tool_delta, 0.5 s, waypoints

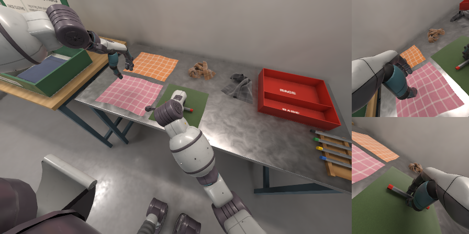R 18 559 430, 10 96 27, 36 -29 89, 9, tips 22 43 153, 31 72 155, 6 73 155. L -249 391 517, 0 100 -1, -41 -1 -91, 50, tips 21 -23 153, 30 -93 155, 6 -93 154. Base. Head 24 57. Camera 584, 0 84 54, 100 0 0

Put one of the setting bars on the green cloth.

R500500501500500500502t500499500i500501500m500501500 L500500500500500500499t500500500i500500500m500500500 E500500
